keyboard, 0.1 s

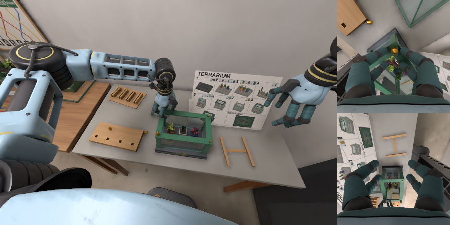R 351 315 235, 0 100 0, -15 0 -99, 60, tips 19 -38 131, 19 38 131, -19 38 131, -19 -38 131. L -15 462 352, 0 100 1, 69 0 72, 26, tips 19 21 131, 19 -21 130, -19 -21 131, -19 21 131. Base. Head 15 53. Camera 636, 0 80 60, 100 0 0

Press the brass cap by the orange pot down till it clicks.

L> r5 w1 x14 thumb 0 -2 0 index 0 5 0 middle 0 3 0 ring 0 -5 0
